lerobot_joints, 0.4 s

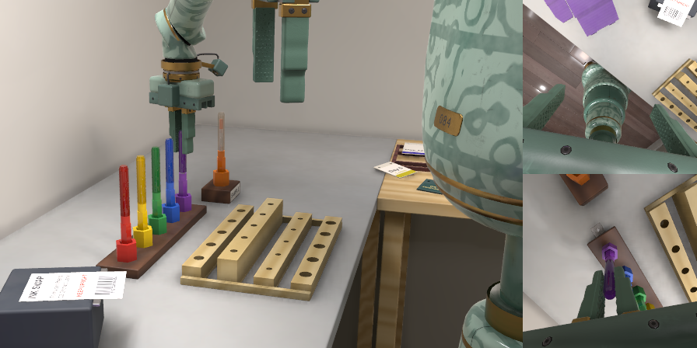R joints 79 1 115 80 78 75 -151, 383 -527 935, 0 0 -100, -70 71 0, 13. L joints 84 23 -82 115 126 -120 133, 350 49 1139, 0 0 -100, 0 -100 0, 110. Torso joints 474. Base. Camera 506 709 1238, -20 -94 -28, -98 21 2
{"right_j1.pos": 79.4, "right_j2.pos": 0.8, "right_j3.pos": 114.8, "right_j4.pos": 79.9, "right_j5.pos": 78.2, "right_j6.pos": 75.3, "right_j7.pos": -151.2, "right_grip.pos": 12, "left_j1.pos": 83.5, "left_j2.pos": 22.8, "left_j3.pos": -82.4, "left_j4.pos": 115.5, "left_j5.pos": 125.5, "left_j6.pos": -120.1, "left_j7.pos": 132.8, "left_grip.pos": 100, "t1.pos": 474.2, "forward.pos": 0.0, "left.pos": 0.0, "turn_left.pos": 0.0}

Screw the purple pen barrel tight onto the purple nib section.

{"right_j1.pos": 76.5, "right_j2.pos": -0.6, "right_j3.pos": 111.1, "right_j4.pos": 79.9, "right_j5.pos": 80.2, "right_j6.pos": 78.9, "right_j7.pos": -105.1, "right_grip.pos": 8, "left_j1.pos": 83.5, "left_j2.pos": 22.8, "left_j3.pos": -82.4, "left_j4.pos": 115.5, "left_j5.pos": 125.5, "left_j6.pos": -120.1, "left_j7.pos": 132.8, "left_grip.pos": 100, "t1.pos": 474.2, "forward.pos": -0.1, "left.pos": 0.0, "turn_left.pos": 0.0}
